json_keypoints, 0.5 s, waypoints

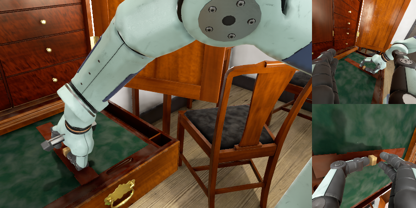R 680 106 813, 48 -2 -88, 87 -5 48, 28, tips 0 4 166, 15 54 178, -15 54 178. L 672 331 1051, 37 -92 -7, -88 -38 30, 152, tips 0 92 177, 15 -91 178, -15 -91 178. Camera 114 333 1305, 62 -61 -49, -70 -71 1
{"right": {"points": [621.8, 108.6, 917.7, 658.6, 106.8, 801.0, 700.5, 104.4, 824.1], "thumb": [0.0, 3.9, 166.1], "index": [15.2, 54.3, 177.9], "middle": [-15.2, 54.3, 178.3]}, "left": {"points": [626.8, 441.9, 1059.3, 596.2, 298.4, 1076.7, 747.3, 363.5, 1025.3], "thumb": [0.0, 92.1, 176.5], "index": [15.2, -90.6, 178.0], "middle": [-15.2, -90.6, 178.0]}}

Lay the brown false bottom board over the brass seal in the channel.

{"right": {"points": [624.2, 108.3, 916.7, 664.2, 106.0, 801.7, 700.1, 103.8, 821.7], "thumb": [0.0, 3.6, 166.0], "index": [15.2, 48.3, 178.4], "middle": [-15.2, 47.4, 178.7]}, "left": {"points": [627.0, 441.2, 1059.6, 596.5, 297.7, 1076.8, 747.5, 362.9, 1025.4]}}
